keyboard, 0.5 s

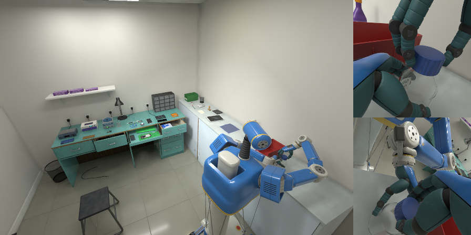R 927 1003 1051, 0 100 0, -96 0 29, 42, tips 16 16 124, 21 73 126, 4 73 126. L 929 1081 1054, 80 57 -17, -21 1 -98, 61, tips 16 -9 125, 21 -84 126, 4 -85 126. Base. Camera 2043, -2 47 88, 100 4 0

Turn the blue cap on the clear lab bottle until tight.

R> f4 x20 thumb 4 48 -17 index -1 -27 -10 middle 1 -14 -6 L> x15
